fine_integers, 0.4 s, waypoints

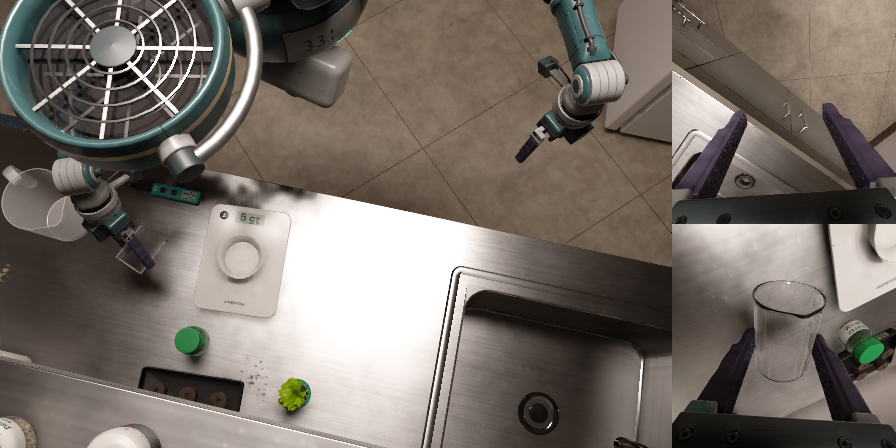R 150 -445 92, 39 -10 -92, 87 37 32, 57. L 397 295 175, 0 0 -100, 0 100 0, 80. Camera 524 -223 1123, -21 12 -97, 54 84 -1
14980,-44458,9182,15596,22648,1960,5675,39707,29536,17488,0,-31415,-5,8000

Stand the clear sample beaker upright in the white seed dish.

17291,-40759,9965,18878,18905,5888,5197,39708,29537,17486,0,-31416,0,8000
